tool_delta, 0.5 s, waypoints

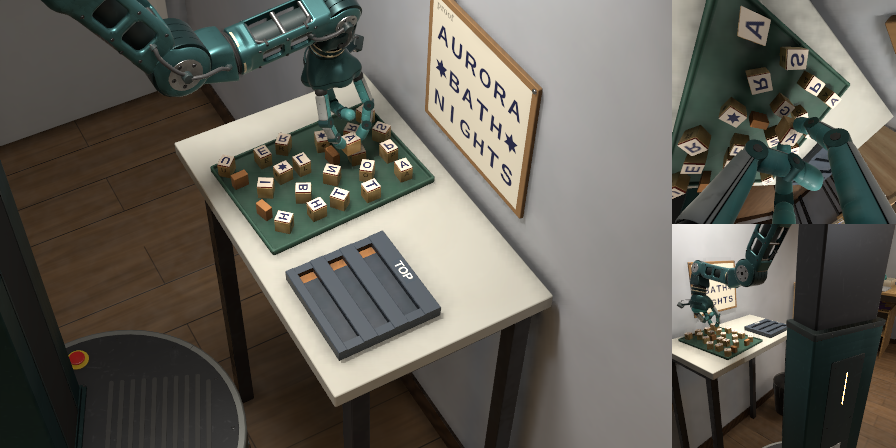R -13 1283 1353, 20 93 -32, 49 -38 -79, 32, tips 0 30 107, 19 11 157, -19 11 157. Base. Camera 1357, -2 74 67, 100 2 0

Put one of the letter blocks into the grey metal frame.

R445664567500498505485t500500499i489494496m511494496 B500500500
